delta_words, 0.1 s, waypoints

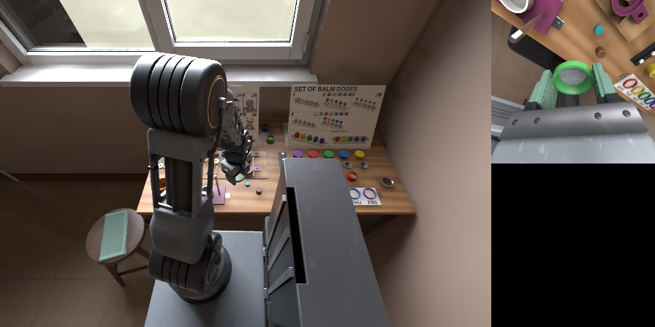R -30 641 411, 1 100 1, 65 -1 76, 54. Base. Head -89 54. Camera 1547, 0 81 58, 100 0 0

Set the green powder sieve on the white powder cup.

R left 94 up 35 tipaway 0 close 8 B500500500 E502500
